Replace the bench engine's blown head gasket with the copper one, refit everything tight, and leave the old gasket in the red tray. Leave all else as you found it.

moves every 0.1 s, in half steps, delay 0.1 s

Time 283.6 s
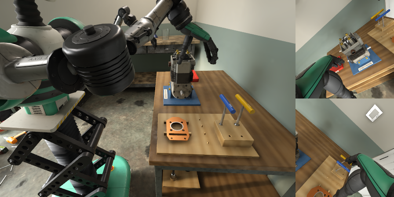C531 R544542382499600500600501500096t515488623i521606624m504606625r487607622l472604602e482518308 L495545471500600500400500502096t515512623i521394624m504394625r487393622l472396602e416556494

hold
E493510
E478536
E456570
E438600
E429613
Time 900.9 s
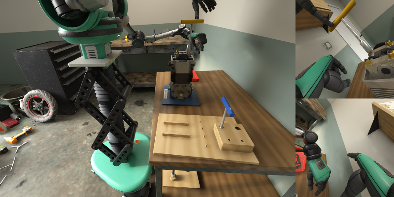C531 R577509466537593504560473575096t507469613i524628612m504635616r485630611l467615594e510474367 L577551465526580446470560574007t515468624i515437625m506456574r490460566l478461560e481541533

Rt500504503
Rt506500502
R500500504t508497500
Rt507497499
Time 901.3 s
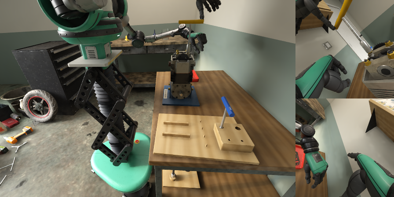C531 R578509462537593505560472575096t508472615i524628612m504635616r485630611l467615594e509474364 L577551465526580446470560574007t515468624i515437625m506456574r490460566l478461560e481541532

R493500493t505498499
R469502467
R443504447e476494434
R419504451t496500499e472494430
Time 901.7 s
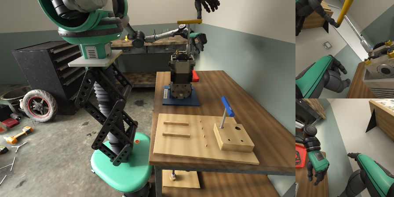C531 R573509457537593505560472575096t515470615i524628612m504635616r485630611l467615594e507474358 L577551465525580446470560574007t515468624i515437625m506456574r490460566l478461560e481541533

R407502476t491500498e478492454
R409500516t493499498e493492489
R424500551t500498499e508486525
R455500580e523490560
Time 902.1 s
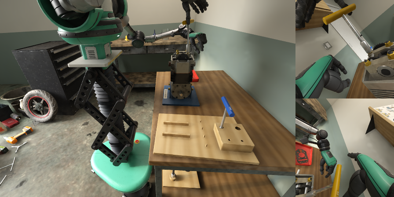C531 R555510458537593505559472575096t507470613i524628612m504635616r485630611l467615594e505472353 L577551464526580446470560575007t515468624i515437625m506456574r490460566l478461560e481541533

R488500591t502500500e527490578
R528500586t499502501
R558500567t499503502
R581500533t502503503
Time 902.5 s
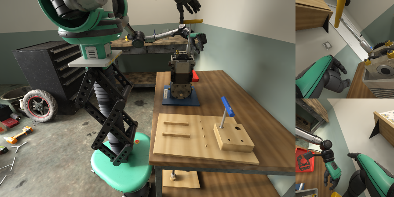C531 R557510473537593504560473576096t508470613i524628612m504635616r485630611l467615594e509471366 L577551465526580446470560574007t515468624i515437625m506456574r490460566l478461560e481541533

R590500496t501502502
R580500457t497501500
R560500428t492499497e492508453
R524498409t494498497e484500429
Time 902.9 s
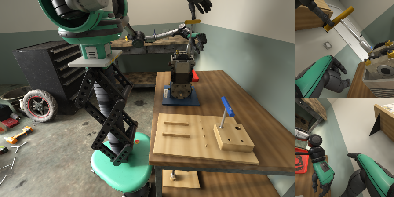C531 R573510471537593504560473576096t508473615i524628612m504635616r485630611l467615594e510474372 L577551465526580446470560574007t515468624i515437625m506456574r490460566l478461560e481541533

R486500409t500497498e474496414
R447500426t505497500
R422498455t504498500
R411500494t498499498
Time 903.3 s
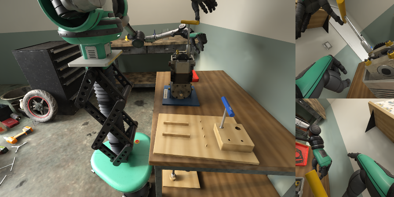C531 R569510455537593505559472575096t507471615i524628612m504635616r485630611l467615594e506474356 L577551465526580446470560574007t515468624i515437625m506456574r490460566l478461560e481541533

R414500530t491499496
R435500564t495500498
R464500586t505499501e524484568
R504502592t511499502
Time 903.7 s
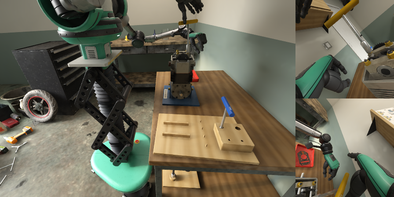C531 R554510464537593505560472575096t502470612i524628612m504635616r485630611l467615594e507472358 L577551465526580446470560574007t515468624i515437625m506456574r490460566l478461560e481541533

R537502581t506501502
R569500554t498504502
R586498520t498504502
R589498480t500503502
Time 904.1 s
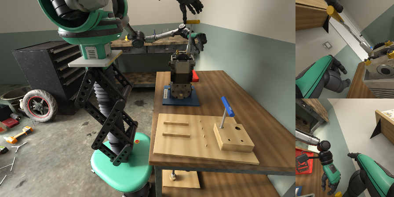C531 R562510476537593504560473576096t507472614i524628612m504635616r485630611l467615594e510472370 L577551465526580446470560574007t515468624i515437625m506456574r490460566l478461560e481541533

R576500447t502501501e498508478
R545500420t501499500e489504443
R510500409e481504421
R468500415t498499499e474504414
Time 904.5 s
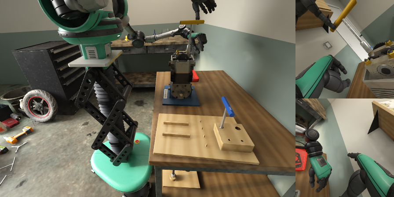C531 R575511463537593504560473575096t509472615i524628612m504635616r485630611l467615594e509475363 L577551465526580446470560574007t515468624i515437625m506456574r490460566l478461560e481541533

R440498433t495500498e469496418
R417498467t496499498e475490446
R410498504t501498499
R420500545t506497500
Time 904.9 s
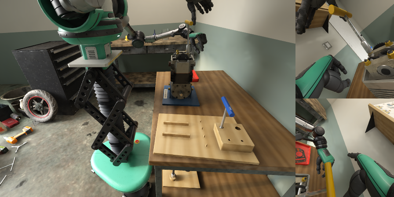C531 R563510454538593505559472575096t504473614i524628612m504635616r485630611l467615594e504474352 L577551465526580446470560575007t515468624i515437625m506456574r490460566l478461560e481541533

R442502573t505498500
R480500590t499499499
R518500589t494500498e528496588
R553502572t497500499e521500578
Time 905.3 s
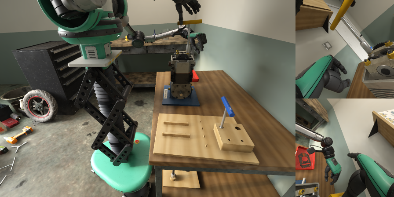C531 R554510468537593504560473576096t507470613i524628612m504635616r485630611l467615594e507473360 L577551465526580446470560574007t515468624i515437625m506456574r490460566l478461560e481541533

R576500545t502499500e513504559
R589502504t505499501e506510526
R585498468t503500501
R564500432t497502500
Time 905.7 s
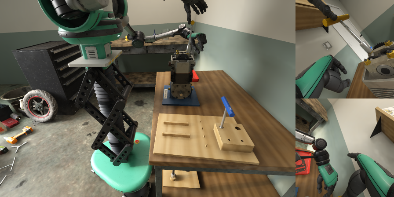C531 R568511475536593504560473576096t509469613i524628612m504635616r485630611l467615594e511473373 L577551465526580446470560574007t515468624i515437625m506456574r490460566l478461560e481541533

R534500415t493502499
R494500408t496501500
R463498419t503500501e473498418
R445498445t505500501e472494430
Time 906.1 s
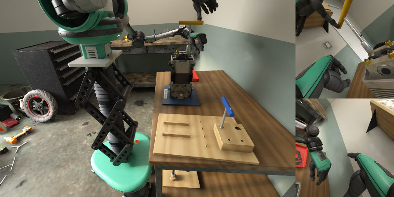C531 R572511457537593505560472575096t506472614i524628612m504635616r485630611l467615594e507476357 L577551465526580446470560574007t515468624i515437625m506456574r490460566l478461560e481541532

R443498471t501500500e480494458
R455502492t499500500e488494477
R470496499t501499500e493492489
R490484497
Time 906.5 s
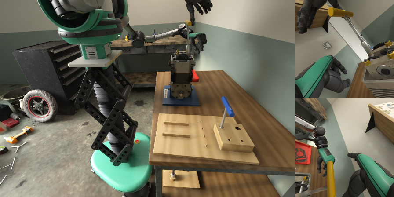C531 R563511453537593505559472575096t506473615i524628612m504635616r485630611l467615594e504474351 L577551465526580446470560574007t515468624i515437625m506456574r490460566l478461560e481541533

R501468494t499499499
R505458493t497499498
R500460496498496502500t500498498
R494476497494476505500t507497499
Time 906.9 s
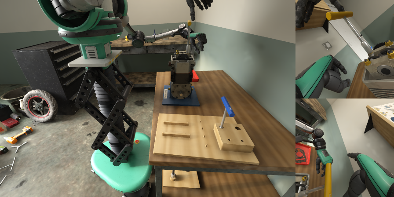C531 R563505452537593505560473576096t505472614i524628612m504635616r485630611l467615594e503472351 L577551465526580446470560574007t515468624i515437625m506456574r490460566l478461560e481541533

R490492495491454509500t509497500
R487504491487440513500t507499501
R485502493487436515500
R484504495485434515500
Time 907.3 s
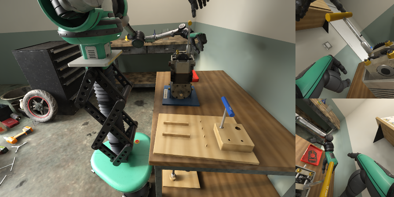C531 R561503451529595508534481592096t514469614i524628612m504635616r485630611l467615594e503473349 L577551465526580446470560574007t515468624i515437625m506456574r490460566l478461560e481541533

R484504497485432513500
R484504497485432513500
R484502495485434513500
R484502495485434513500
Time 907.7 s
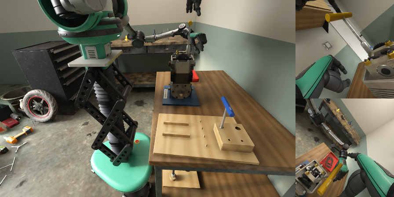C531 R557504450515598509491492599096t515470614i524628612m504635616r485630611l467615594e507479355 L577551465526580446470560574007t515468624i515437625m506456574r490460566l478461560e481541533

R484504495485434513500
R484512497485434515500
R486520497487440513500e515494579
R490538499491458509500
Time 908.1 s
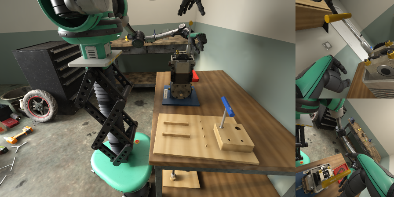C531 R553505449503600504448498585096t515470614i524628612m504635616r485630611l467615594e511480370 L577551465526580446470560575007t515468624i515437625m506456574r490460566l478461560e481541533

R496552498492478505500
R498556498496492502500
R500546498
R500526498
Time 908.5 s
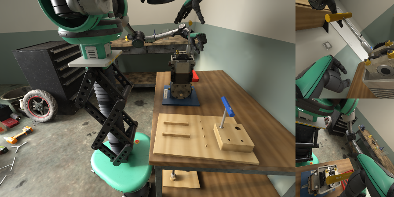C531 R552515449499600501436499577096t515470614i524628612m504635616r485630611l467615594e512483377 L577551465526580446470560574007t515468624i515437625m506456574r490460566l478461560e481541533

hold
hold
Rt502500500i500499500m500498501r500499501
R498500500t501506504i498486509m500484508r502483509
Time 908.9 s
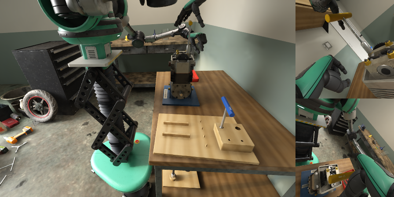C531 R552517449499600501436499577096t515470614i524627613m504635617r485630611l467615594e512485376 L577551465526580446470560574007t515468624i515437625m506456574r490460566l478461560e481541533

Rt500516508i498482510m500480509r502481510
Rt499525509i499481509m499480508r501480508
Rt498530506i501480506m499479505r498480506
Rt498536505i503480506m498479504r496479504
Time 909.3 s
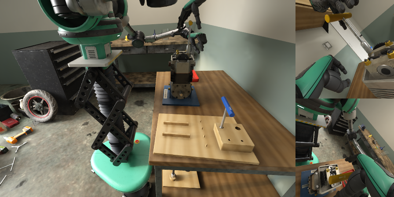C531 R552517449499600501436499577096t515490623i522605624m503612626r486608621l467615594e512485376 L577551465526580446470560574007t515468624i515437625m506456574r490460566l478461560e481541533

Rt499533502i502479503m499479502r498479503
Rt500524501i500479501m500479500r500479500
Rt501515498i498479499m501479498r502480499
Rt502511497i498480497m501480496r503480497
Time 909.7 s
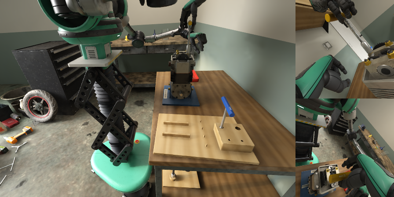C531 R552517449499600501436499577032t514530626i523573628m503580628r484576624l467615594e512485376 L577551465526580446470560574007t515468624i515437625m506456574r490460566l478461560e481541533

Rt501507498i498480496m501480495r503481495
Rt502509497i498481494m501481493r502481494
R500498500t502512496i498484494m501482492r502482492
Rt502513496i499490495m501484492r502483491
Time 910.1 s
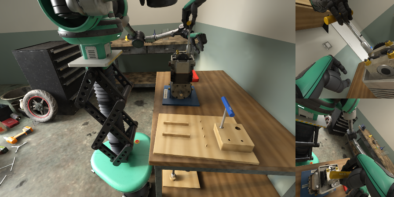C531 R552517449499600501436499577003t515536624i521551623m504558622r487557620l467615594e512485376 L577551465526580446470560574007t515468624i515437625m506456574r490460566l478461560e481541533

Rt502514494i500493495m501485491r503484490
Rt501515494m501485490r502485489
R500496500502508500500t500518493i499495496m501485489r504486489
R502498498502520502500
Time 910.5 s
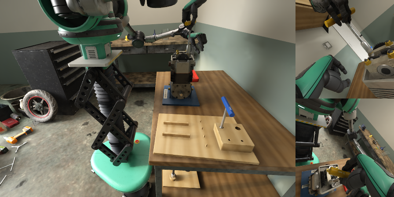C531 R552518449498600501437498577000t517536623i521546619m505551618r489544612l467615594e512485376 L577551465526580446470560574007t515468624i515437625m506456574r490460566l478461560e481541533

R502500498502534502500e494502460
R502500500502546500500
R502500500502554498500
R500500500502556498500t501518493m501489494r501497499
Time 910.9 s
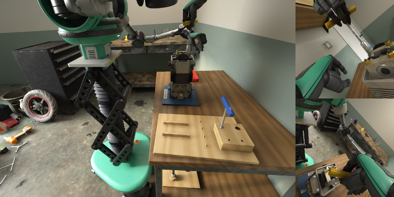C531 R552518450497600502460497591000t516536623i519546619m504551618r489544611l467615594e511486368 L577551465526580446470560574007t515468624i515437625m506456574r490460566l478461560e481541533

R500500500502556498500m501487492r501496498e485492443
R502502500502556498500r501493496
R502502500500548498500m501486490r500488492
R500502498500538498500m500485489r501486489
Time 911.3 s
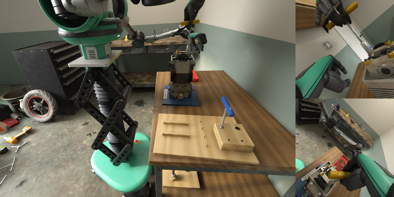C531 R552518450498600503493497600000t516535623i519546618m504551618r489546613l467615594e508484359 L577551465526580446470560574007t515468624i515437625m506456574r490460566l478461560e481541533

R500500498500526498500m500485488r503486488
hold
R502500496
hold
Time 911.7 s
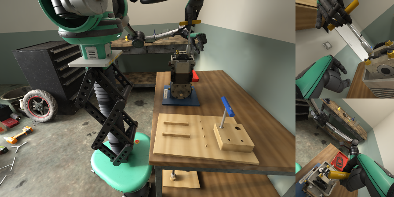C531 R552519451498600503502497600000t515534623i520545618m506550617r489543610l467615594e508484357 L577551465526580446470560574007t515468624i515437625m506456574r490460566l478461560e481541533

hold
R502504502498518500500
R505508508496530502500
R505508508496548502500e493472489
R504506504498558500500e488464479
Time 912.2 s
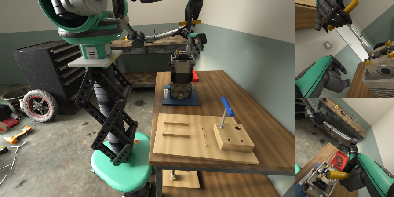C531 R552519452497600502509498600000t515533623i520544618m506549616r489542609l467615594e508483357 L577551465526580446470560574007t515468624i515437625m506456574r490460566l478461560e481541533

R504506500500554498500
R504504498500542498500
R502504498500528498500
hold
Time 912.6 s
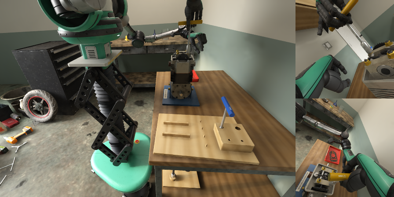C531 R553519452497600502538499592000t514532623i520543617m505549616r489542609l467615594e506477354 L577551465526580446470560574007t515468624i515437625m506456574r490460566l478461560e481540532

hold
hold
Rt505483501i501518508m501515507r497516509
Rt510467502i501517507m502513505r498516509
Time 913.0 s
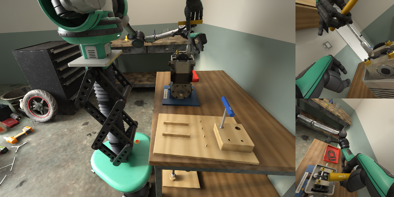C531 R553519452497600502542499591003t514530623i520547619m506549616r489544611l467615594e506477354 L577551465526580446470560574007t515468624i515437625m506456574r490460566l478461560e481541532

Rt516465502i500519507m502515507r498517509
Rt507472498i500520504m501519506r500518506
R500500500t495477494i500520503m499519505r500519505
Rt490484495i501520501m498520504r500520504
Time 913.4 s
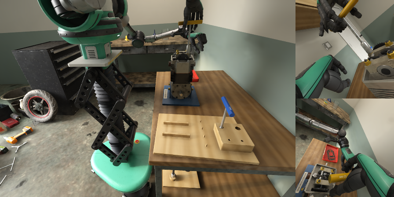C531 R553520452498600502545499589070t525489623i520574627m507575626r487570622l467615594e505477354 L577551465526580446470560574007t515468624i515437625m506456574r490460566l478461560e481541532

Rt491490496i501521499m498520502r500520502
Ri501520497m499521500r500520500
Ri501520496m499521498r500520498
Ri501518495m499521496r499520496
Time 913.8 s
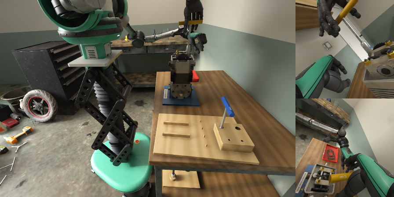C531 R553520452498600502545499589096t516479620i522600625m505601627r487596623l467615594e506476354 L577551465526580446470560574007t515468624i515437625m506456574r490460566l478461560e481541532

Rm499521495r499520494
Ri500509497m499520493r499520493
Ri500506497m500515494r499517492
Ri500504498m500511495r499513493
